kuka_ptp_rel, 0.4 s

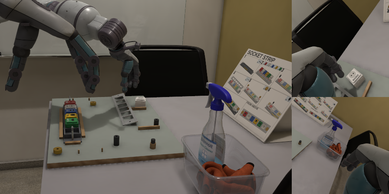R joints 110 70 -40 128 -103 99 -131, 614 -323 315, 0 0 -100, 100 0 0, 119, tips 21 -14 152, 30 130 154, 6 130 155. L joints 142 41 -111 88 66 -87 105, 893 309 119, 1 -1 -100, -55 -84 1, 60, tips 21 -18 153, 34 -99 154, 9 -98 154. Torso joints 272. Base. Camera 638 -946 487, 24 92 -31, 97 -24 5

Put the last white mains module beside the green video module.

R: PTP_REL {A1 -0.07, A2 -0.21, A3 0.18, A4 -0.09, A5 -0.08, A6 0.22, A7 -0.03}
L: PTP_REL {A1 -3.25, A2 -7.35, A3 1.33, A4 -16.92, A5 3.55, A6 -4.72, A7 3.95}
